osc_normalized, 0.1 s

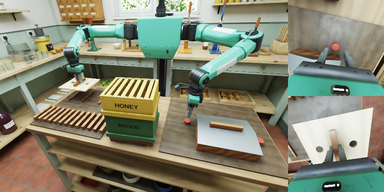R 483 -525 141, 0 0 -100, 0 -100 0, 17. L 610 266 93, 0 -10 -100, -100 0 0, 52. Camera 1273 217 587, -81 -25 -52, -27 96 -4

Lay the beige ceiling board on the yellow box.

[0.053, 0.107, 0.082, 0.000, 0.000, 0.000, 1.00, 0.000, 0.000, 0.000, 0.000, 0.000, 0.000, 0.06]
